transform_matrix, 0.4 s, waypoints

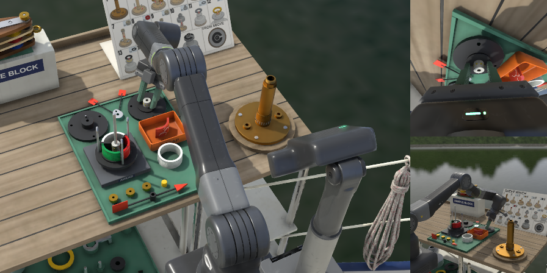R 734 -80 40, -19 36 -91, -88 -47 0, 38. Base. Camera -601 515 1580, 56 -34 -76, -46 -89 6
matrix: 0.428 -0.883 -0.191 0.734 -0.807 -0.469 0.358 -0.080 -0.406 0.001 -0.914 0.040; gripper: 0.038
base: 0.000 0.000 0.000

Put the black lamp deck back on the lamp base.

matrix: 0.429 -0.883 -0.190 0.734 -0.807 -0.469 0.358 -0.080 -0.406 0.000 -0.914 0.040; gripper: 0.000
base: 0.000 0.000 0.001
